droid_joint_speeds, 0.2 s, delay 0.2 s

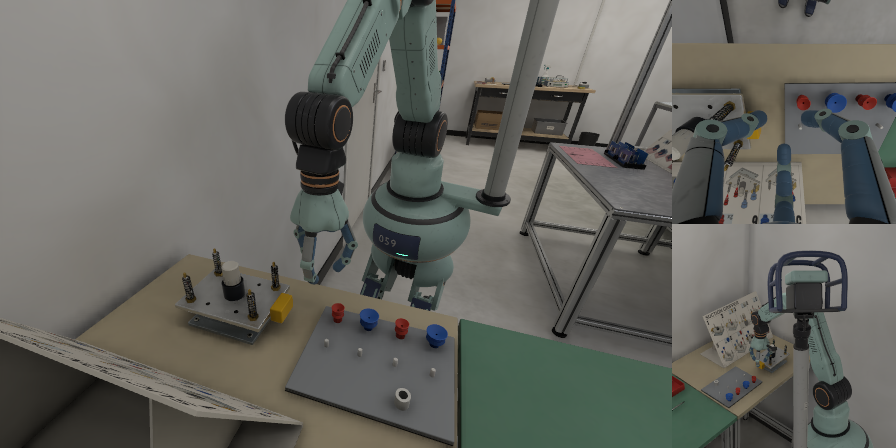R joints -2 20 106 0 47 -73, 458 15 128, 0 0 -100, 26 96 0, 45, tips 0 -31 147, 27 15 147, -26 15 147. Torso joints 278. Base. Camera 839 289 469, -74 -47 -48, -55 84 2

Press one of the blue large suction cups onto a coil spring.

[-0.36, 0.12, 0.14, -0.13, -0.25, 0.46, 0.68, 0.000, 0.000, 0.000, 0.000, 0.000, 0.000, 0.000, 0.000, 0.000, 0.000, 0.000, 0.000, 0.00]
